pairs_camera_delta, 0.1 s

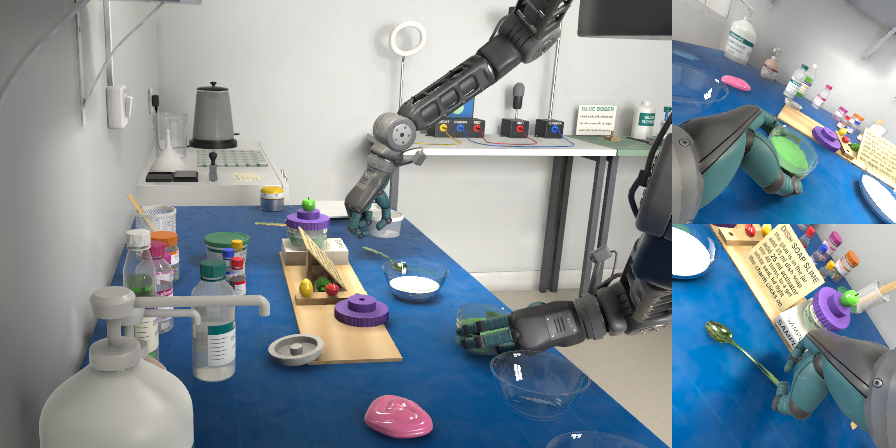R 80 21 1476, 20 84 50, -84 41 -36, 8, tips 17 30 106, 18 64 108, 7 44 73, -10 40 66. L 224 159 1038, -60 25 75, 75 -12 65, 71, tips 15 -6 124, 24 -91 125, 6 -91 125, -10 -43 56. Base. Camera 433, 3 -97 -25

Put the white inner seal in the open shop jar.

R: position x=+0 y=-12 z=-3 rotation rx=+0.0 ry=+0.0 rz=-0.1 grip=+1 thumb thumb_x=+0 thumb_y=+0 thumb_z=+0 index index_x=+0 index_y=+0 index_z=+0 middle middle_x=+0 middle_y=+0 middle_z=+1 ring ring_x=+0 ring_y=+0 ring_z=+0 | L: position x=+0 y=+0 z=+0 rotation rx=-0.1 ry=+0.0 rz=+0.0 grip=-15 thumb thumb_x=+2 thumb_y=-34 thumb_z=-5 index index_x=-1 index_y=+18 index_z=+0 middle middle_x=-1 middle_y=+16 middle_z=-2 ring ring_x=+0 ring_y=+0 ring_z=+0 | base forward=+0 left=+0 turn_left=+0.0
